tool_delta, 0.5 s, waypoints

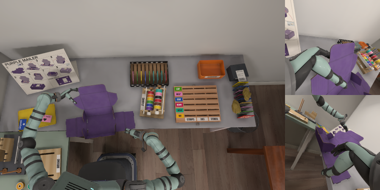R -99 1335 89, -40 92 -1, -78 -34 52, 57, tips 13 5 105, 18 74 105, 3 74 105. L -444 1217 333, 87 37 -31, -20 -31 -93, 81, tips 13 11 103, 18 -88 105, 3 -89 105. Base. Camera 2206, -1 96 27, 100 1 0

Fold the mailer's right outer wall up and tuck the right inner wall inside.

R511469539516485474500t500500500i500500500m500500500 L489535515491472530500t500500500i500498499m500499500 B500500500
